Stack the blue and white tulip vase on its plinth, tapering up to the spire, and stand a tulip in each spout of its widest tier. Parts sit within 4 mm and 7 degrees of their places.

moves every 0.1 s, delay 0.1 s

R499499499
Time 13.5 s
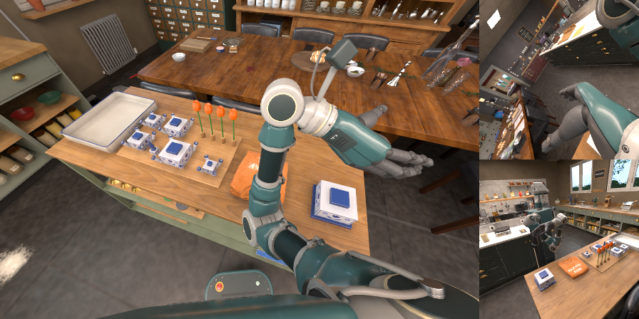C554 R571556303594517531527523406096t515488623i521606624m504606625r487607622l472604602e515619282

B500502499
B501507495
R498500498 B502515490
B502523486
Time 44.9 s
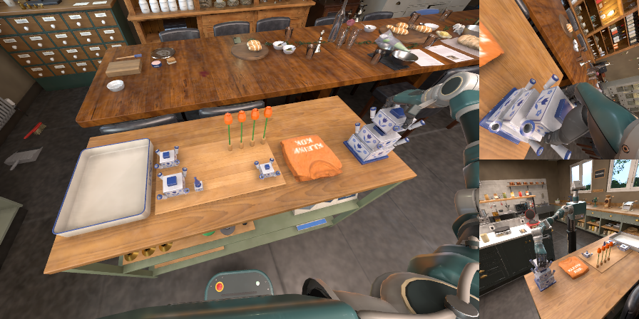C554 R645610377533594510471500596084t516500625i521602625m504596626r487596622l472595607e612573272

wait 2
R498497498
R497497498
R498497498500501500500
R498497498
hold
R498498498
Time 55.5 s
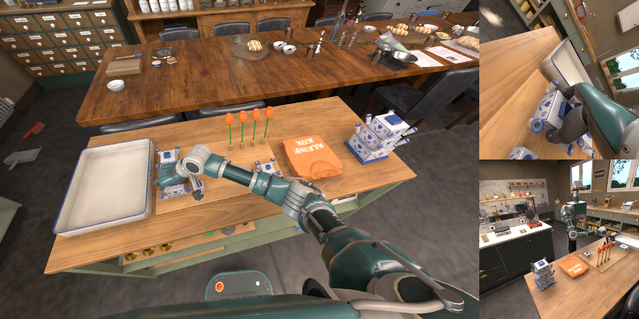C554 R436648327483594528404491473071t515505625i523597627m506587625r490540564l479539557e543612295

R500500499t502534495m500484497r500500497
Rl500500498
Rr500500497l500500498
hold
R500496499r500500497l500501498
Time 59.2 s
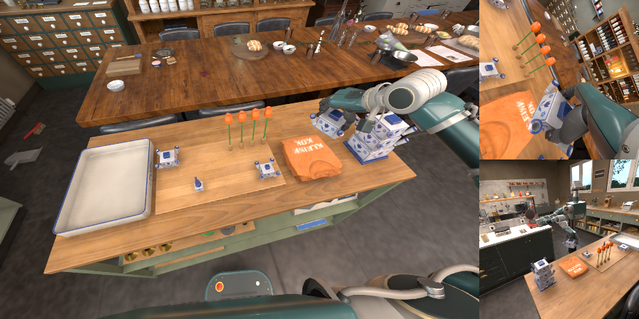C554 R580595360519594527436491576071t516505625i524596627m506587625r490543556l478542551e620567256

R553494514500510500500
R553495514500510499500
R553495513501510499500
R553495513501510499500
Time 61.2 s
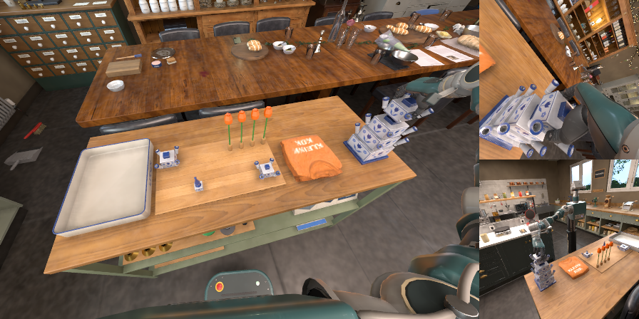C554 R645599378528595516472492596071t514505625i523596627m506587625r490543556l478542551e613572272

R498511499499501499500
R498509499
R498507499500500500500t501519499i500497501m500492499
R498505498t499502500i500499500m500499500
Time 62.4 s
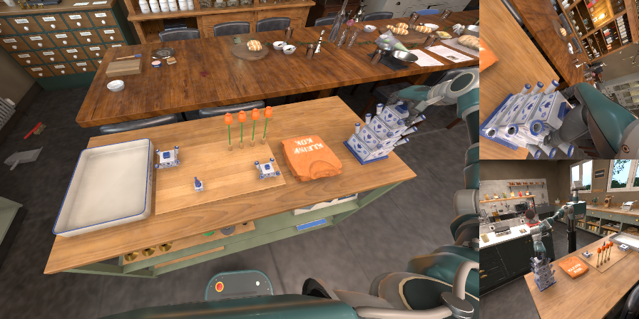C554 R645606378528595514473494596090t514494625i523601626m506597626r490541560l478540554e612574272

R498498498i500503499r500498504l500499504
Rt501500500
Rr500500502l500500502
R499499498i500499501r500500502
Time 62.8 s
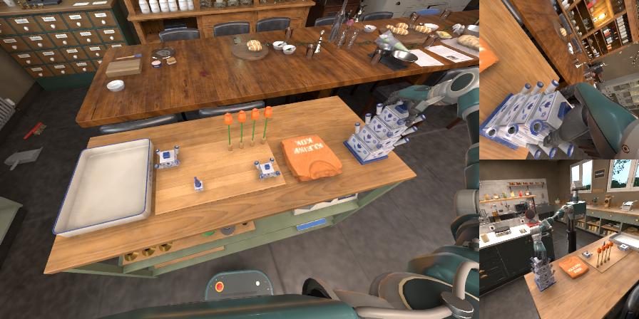C554 R645606378528595514473494596092t515495625i523605624m506598626r490539565l478539559e613574272

Ri500498501l501500501
R499498498i500497501r500501501
R499491498i500496501
R498482498i500496501
R498471498i500496500
R496465497t500501500i500499500m500498500
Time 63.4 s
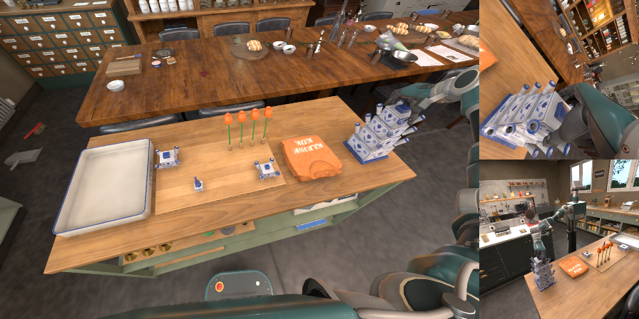C554 R644601378528595514473494596089t515495625i523600626m506598626r490540566l479539559e613572273

R485468495500497500500t500503500i500496500m500496500
R469477491500494500500i500496500
R456490488500491500500t500503500
R448500487501490500500t500504500m500498500e510500478
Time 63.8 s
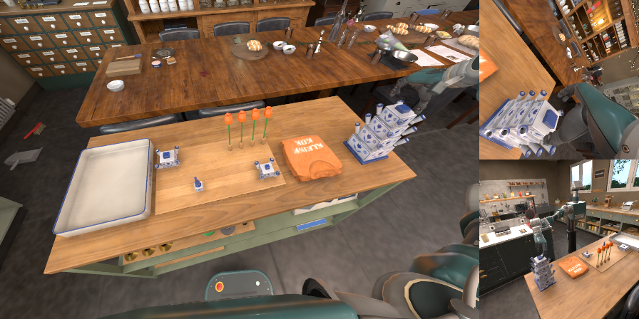C554 R639590376528595516469494595083t515498625i523596626m506595626r490540566l479539559e614570271

R445506487501489500500t500499500m500500499
R444507486500489500500t500501500i500499500m500498500
R443508487500489501500t500499500m500501500
R444508487500489501500
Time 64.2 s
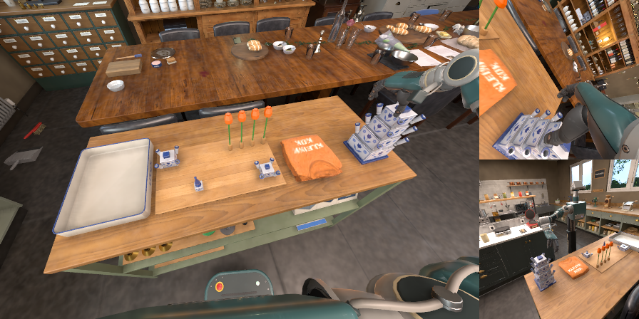C554 R614592371526594521453493588079t515499625i523594626m506593625r490540566l479539559e618569261

R444507487500488501500
R444507486500488500500
R444507486501489500500
R445507487501489501500
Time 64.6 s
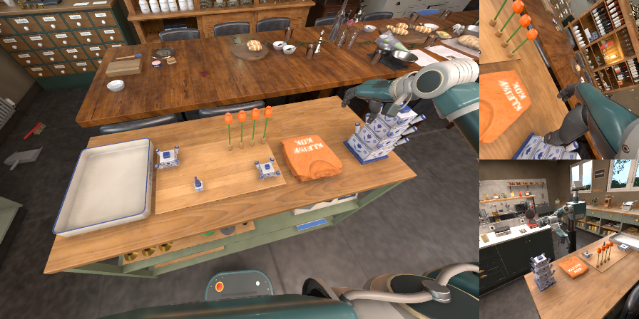C554 R594595366522594524441493581080t515499625i523594626m506594625r490540566l479539559e619570259

R445507487500489501500
R445508487500489500500
R444508487500489500500
R444508487500489501500
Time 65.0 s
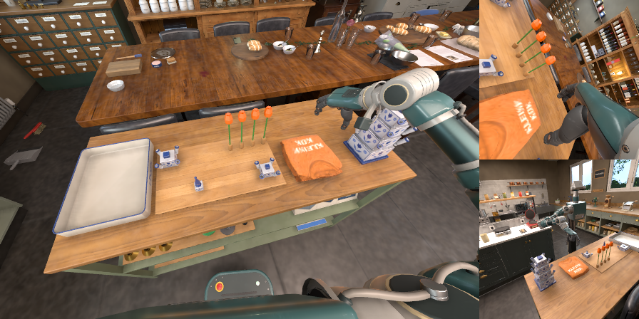C554 R569598361517594529428492569080t515499625i523594626m506594625r490540566l479539559e616575263

R444508488500489500500
R445508490501489500500
R444509491500488500500
R444509492500488500500
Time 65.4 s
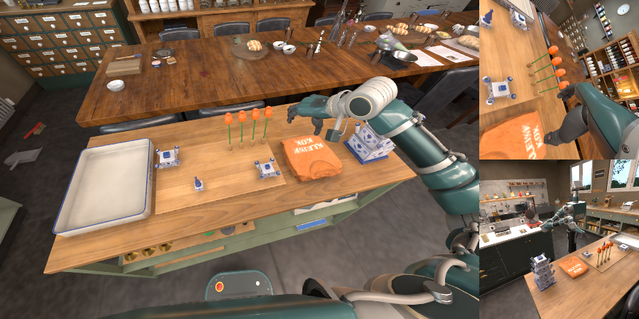C554 R546602356512594532418491557080t515499625i523594626m506594625r490540566l479539559e610584271

R444510494500489500500
R445510495501489501500
R445511496501489500500
R445511497501489500500
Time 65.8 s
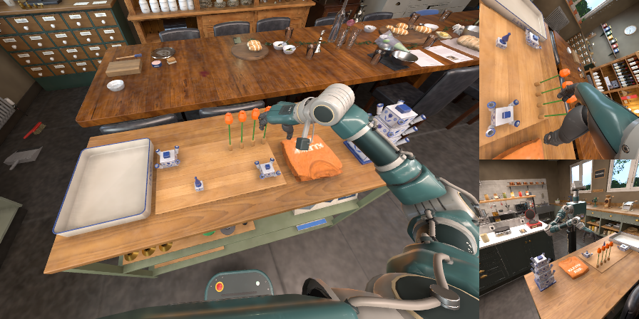C554 R523606354506594534410491543080t515499625i523594626m506594625r490540566l479539559e599592282

R444512499500489500500
R445513500500489500500
R445512500501489500500
R445512500501489501500
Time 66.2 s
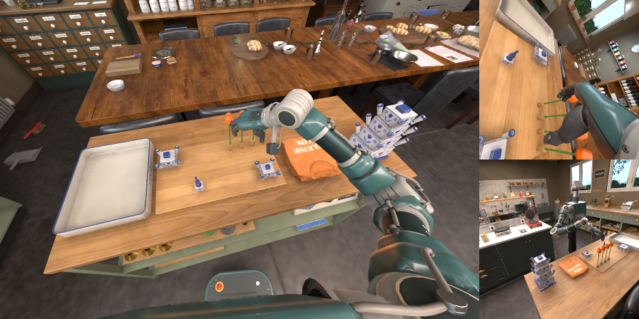C554 R501611354502594534404491528080t515499625i523594626m506594625r490540566l479539559e584598292

R445512501501489501500
R445513502501489500500
R445513502501489500500
R445513501500489500500
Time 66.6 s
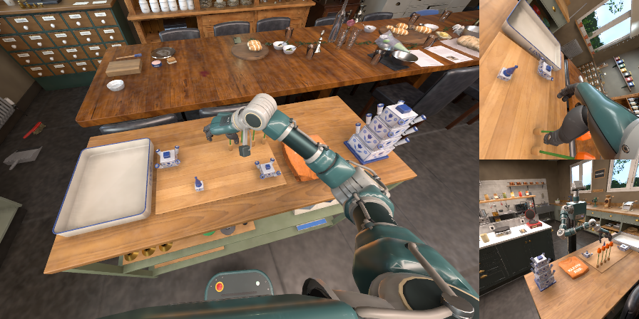C554 R478616355496594535401491512080t515499625i523594626m506594625r490540566l479539559e568600300

R445512501501489501500
R445512501501489501500
R445513502501489500500
R445513502501490500500
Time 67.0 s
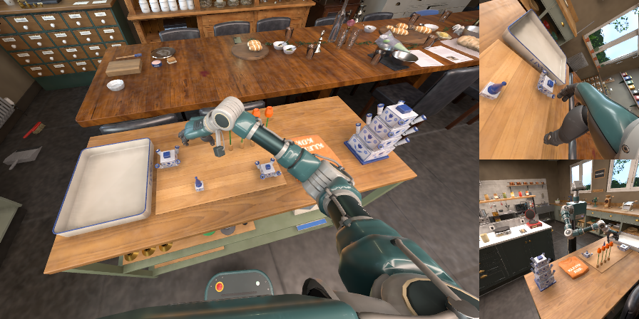C554 R458621356490593534400490498080t515499625i523594626m506594625r490540566l479539559e554601304

R445512502501490501500
R446512501501489501500
R449515501501489500500e454485505
R455518501501491500500e460479506
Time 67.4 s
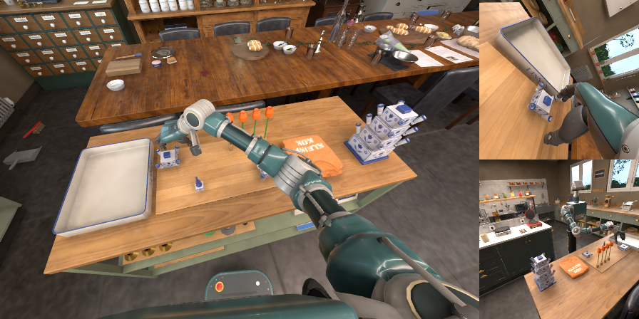C554 R433627357485593533402491481080t515499625i523594626m506594625r490540566l479539559e530596307

R472519501500495501500e476482506
R489519501500498501500e491491503
R500513500e499498501
hold
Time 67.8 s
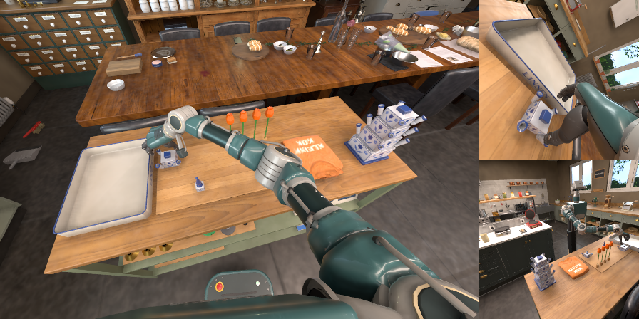C554 R422635357483593532404491474080t515499625i523594626m506594625r490540566l479539559e524591309

hold
hold
R500500499
hold
R500500499
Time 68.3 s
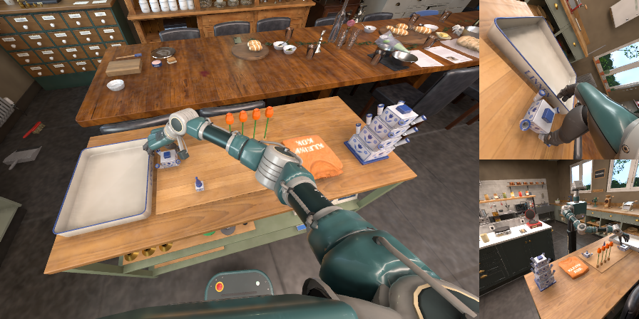C554 R423636357482593532404490474080t515499625i523594626m506594625r490540566l479539559e524592309

R501500500
hold
hold
hold
R499507499e498498501
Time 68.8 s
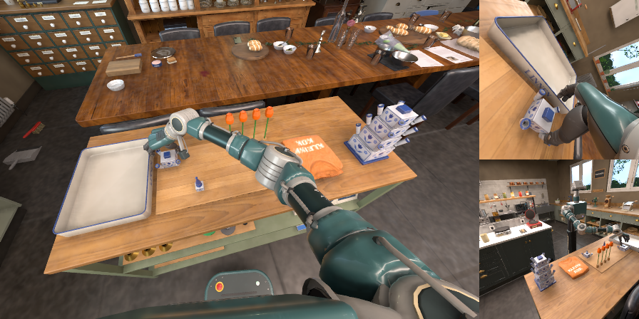C554 R423636358482593532404490474080t515499625i523594626m506594625r490540566l479539559e524592309

R499515500e497497501
R499523500501499500500e495498500
R499525500i501498500m500497500e493500498
R499524500t500503500i501496500m500495500e492500498
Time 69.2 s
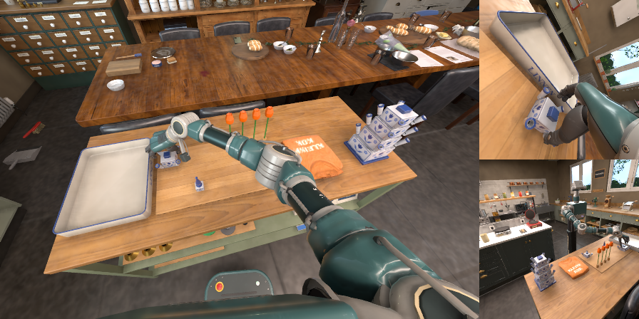C554 R422642358482593532404490474080t515499625i523594626m506594625r490540566l479539559e523591309

R499519500i500496500m500495500e493499499
R500511500i500496500m500495500
Rt500502499i500496500m500495500
Ri500496500m500495500
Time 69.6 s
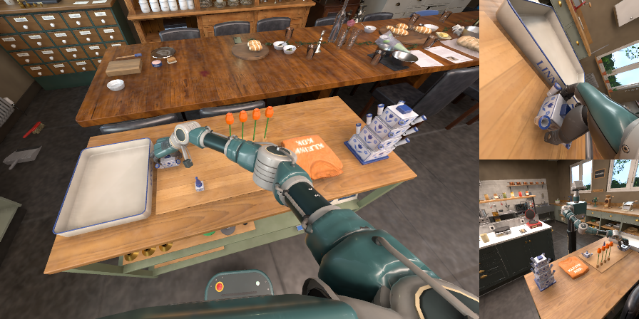C554 R422650358482593532404491473071t515502625i524589626m506588625r490540566l479539559e521591308

Rt500503500i500496500m500495500
Rt500505500i500496500m500495500
Rt500506500i500496500m500501500
Ri500496500
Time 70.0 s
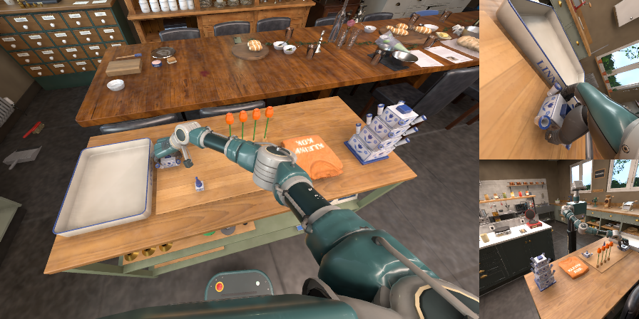C554 R422650358482593532404491473062t515507624i524583626m506583625r490540566l479539559e521591308

Rt500505500i500495500
Rt500505500i500501500
Rt500507500i500497500m500496500
Rt501518498i499491499m500490498r500500498l500500498
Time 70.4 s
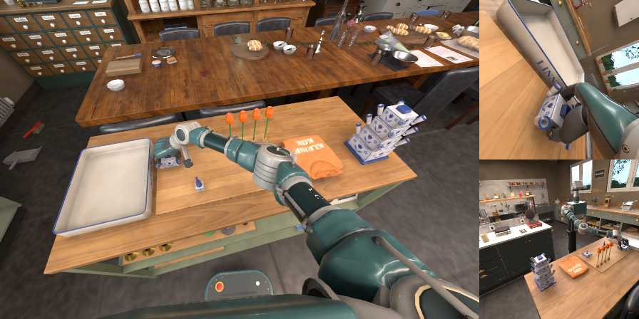C554 R422650358482593532404491473058t515511624i524583626m506584625r490540566l479539559e521591308

Rt502529495i498484498m500486497r500500497
Rt502531494i498482498m500486497l500500497
Rt502532493i498481497m500484497r500500497
Ri499481497r500500497l501501498
R500493499t503533493m500485497r500500497l501501498
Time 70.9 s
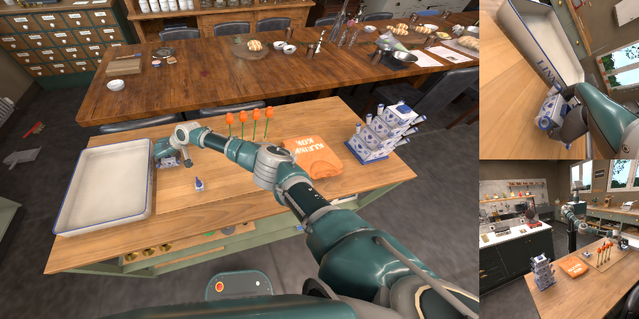C554 R422650358482593532404491473054t515512624i524581626m506581625r490540561l479540556e521591308

R500485499r500500497l500501498e504487507
R505474498500501500500e514481512
R515465497500503500500i498482497r500501497l500500498e526483513
R529463497500505500500
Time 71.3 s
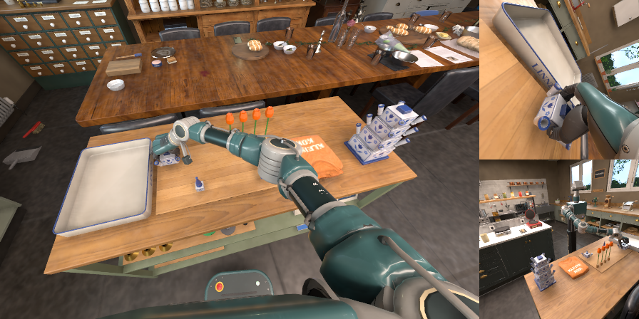C554 R425641358483593533404491475054t515512625i524581625m507581625r491540558l479541553e528585312

R541467497500508500500l500501498
R548472496500510500500r499501499
R550473495500510500500
R549472496500510500500
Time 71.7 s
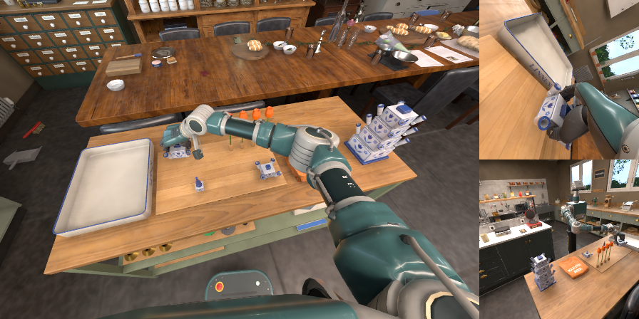C554 R443629357487593535401491487054t515512625i524581625m507581625r490542556l478542552e549580315

R549473496499510500500r500502499l500500499
R549473496499510500500e546485493
R549473496500509500500e545485490
R548473496500509500500e544485487
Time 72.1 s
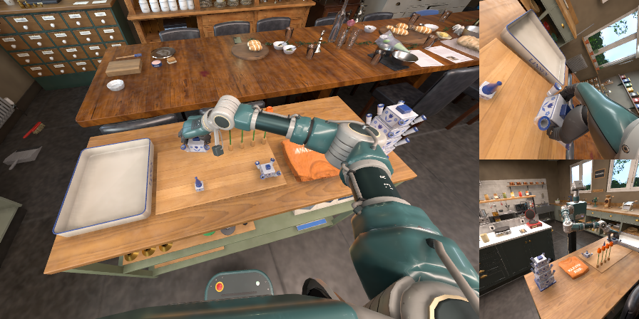C554 R461619356491593536400490500054t515512625i524581625m507581625r490543556l478542551e565576313

R548473496499510500500
R548472496499510499500
R548472496500510499500
R549473496500510499500
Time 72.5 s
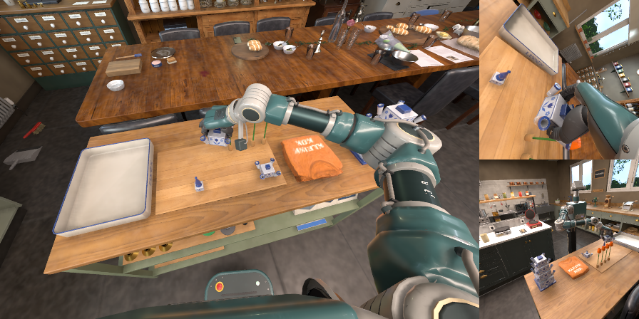C554 R484606355496593537402490515054t515512625i524581625m507581625r490543556l478542551e586568305

R549473497500510500500
R549473497500510500500
R548473497500510500500e533482472
R549473497499510500500
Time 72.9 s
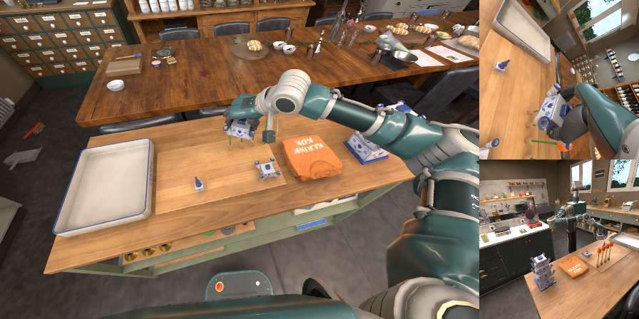C554 R505596354501593538405490529054t515512625i524581625m507581625r490543556l478542551e601562294

R550476497499510499500
R551478499500510499500
R551480501500510500500
R552482502500511500500
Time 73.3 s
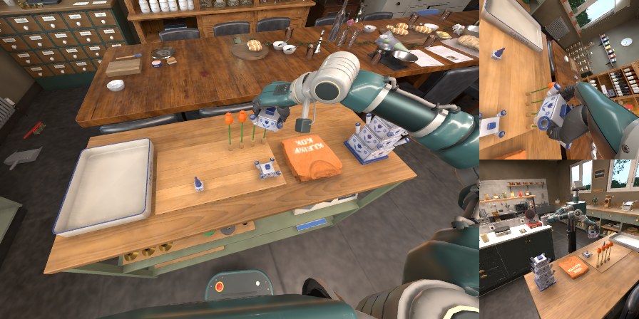C554 R527587355507593536410490543054t515512625i524581625m507581625r490543556l478542551e611557281

R553484503500511500500
R553487504500511500500
R553490506500511499500
R553493508499511499500
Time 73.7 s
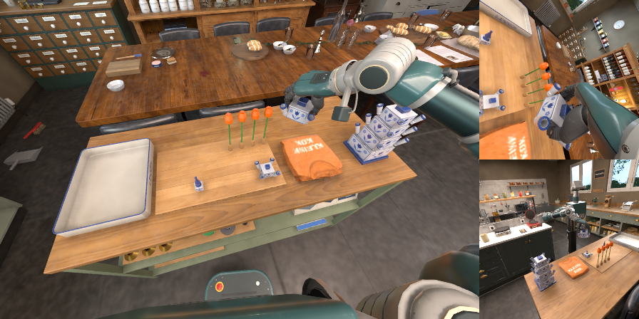C554 R547582357512593535417490555054t515512625i524581625m507581625r490543556l478542551e617555271

R553494509500511500500
R554496509500511500500t504533492m499486497
R554497509500511500500
R553498510500511500500
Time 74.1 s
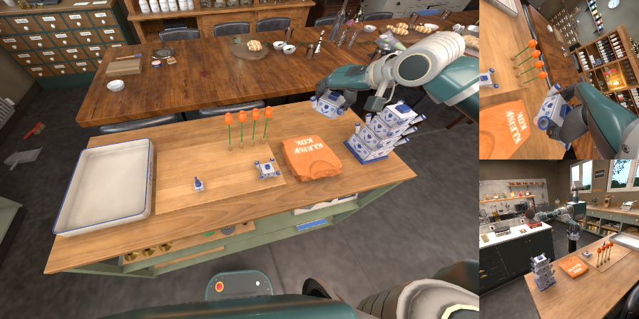C554 R572580361518593532428490569054t517512624i524581625m506581625r490543556l478542551e621554260

R553499511500511499500
R553499511500511499500
R554499511500511500500
R554498510501512500500e502497497
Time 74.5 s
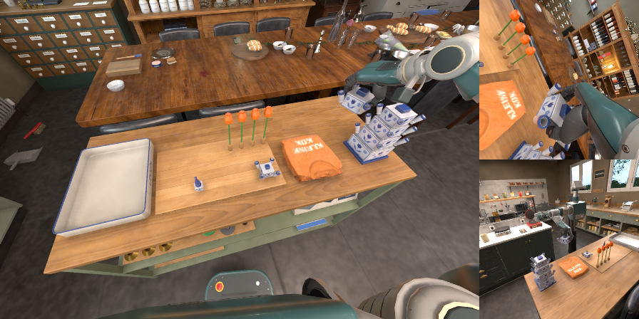C554 R592580366522593529438491578054t517512624i524581625m506581625r490543556l478542551e621553258

R554498510501512499500e501498501
R553498510501511499500t501533493e500499505
R552499511500510500500e498501510
R553498511500511500500e496500513
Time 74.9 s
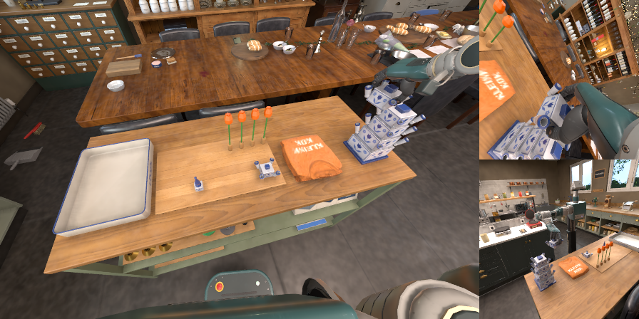C554 R618580372527593525453490588054t517512624i524581625m506581625r490543556l478542551e621553259

R553498511500511499500
R551500510501511499500
R547504509501510499500
R534510506500508499500
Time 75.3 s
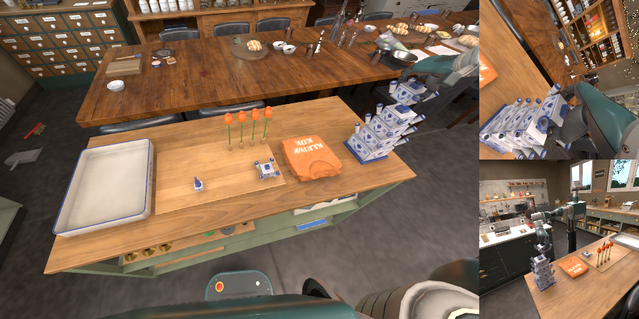C554 R638581376530593521465490593054t516512624i524581625m506581625r490543556l478542551e619553264

R516515503
R503512500
R498505498
hold
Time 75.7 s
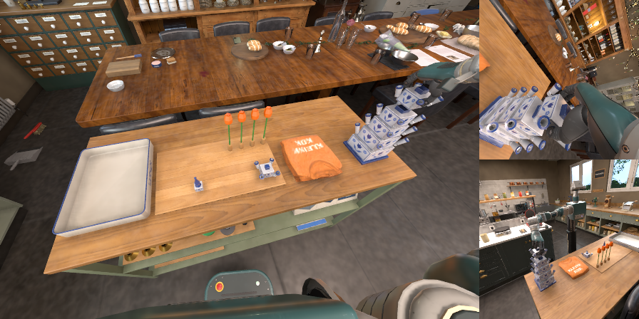C554 R645587377531593519470491595054t516512624i524581625m506581625r490543556l478542551e618555267

hold
R498499499
Rt501533492
hold
R497498499
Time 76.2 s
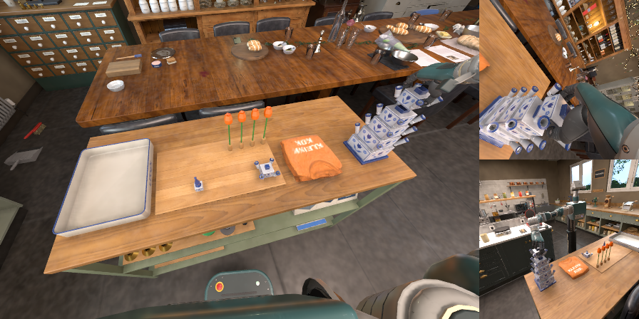C554 R645587377531593519470491595054t516512624i524581625m506581625r490543556l478542551e618555267

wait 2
R498498498
hold
R498499498
R498505499500500499500
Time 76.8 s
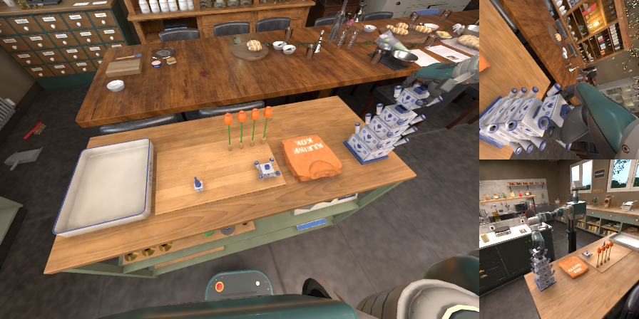C554 R645587377531593519470491595054t515512624i524581625m506581625r490543556l478542551e618555267

R498512499500500498500
R498515499
R499513499t501524496i499487498m500490498
R499509498t500507500i500496500m500497500
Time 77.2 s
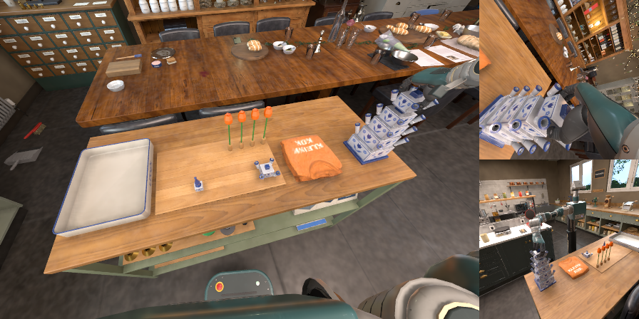C554 R645591378533592519470491595054t515512624i524581625m506581625r490543556l478542551e618556266

R499504498t500499500i500501500m500501500
R498501498t500499500i500502500m500501500
Rt500499500i500502500m500502500
Rt500498500i500502500m500502500
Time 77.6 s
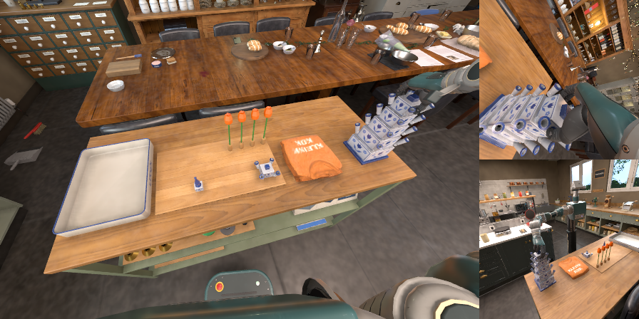C554 R645594378533592519470491595058t515509624i524583625m506583625r490543556l478542551e618556266

Rt500493500i500505500m500506500r500499502l500499501
Rt500490500i500510500m500511500r500498504l500499504
Rt500493500i500508500m500508500r500497505l501498506
Rt500498500i500503500m500503500r500499506l500500504
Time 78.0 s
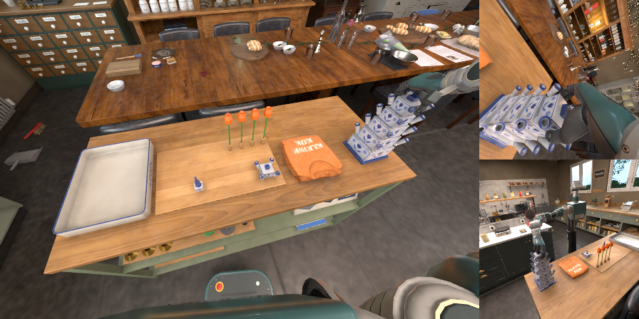C554 R645594378533593519470491595075t515501625i524591626m506592626r490542559l478540553e618556266

R499493498l500500503
R499485498r500501503
R498474498r500500502l501500502
R497466499r500499503l501499502
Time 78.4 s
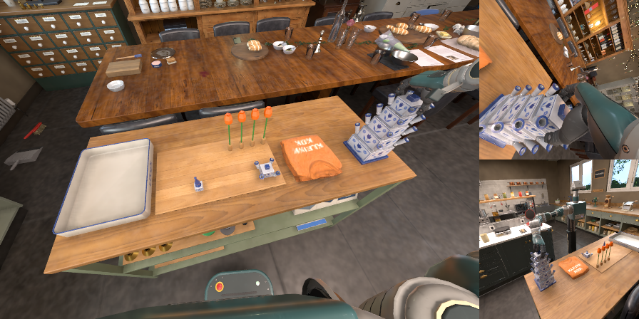C554 R645591378533592519470491595077t515501625i524592626m506593626r490541564l478540557e618555267

R488469496500496500500t500502500r500499502l501499502
R475482492499491500500t500508500i499497500m500496499r500499500l500499500
R462498488499486500500t500502500i500498500m500498500r499500500l500500501e506498486
R454512486499484500500t500505500i500498500m500497500r499500500l501500500e507499482
